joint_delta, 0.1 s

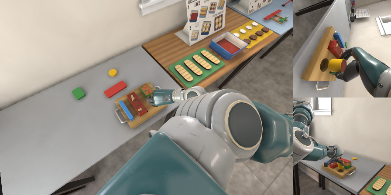R joints -66 38 28 132 82 -24 -99, 282 -298 105, 61 -22 -76, 41 91 7, 44, tips 15 16 124, 24 76 126, 6 74 125, -10 42 56, -22 41 52. Torso joints 846. Base. Camera 95 -50 688, 33 -33 -88, -70 -71 0

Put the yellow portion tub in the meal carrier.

R524456496474539463422485t502527494i499486498m500487496r500500500l501500500 B500500500
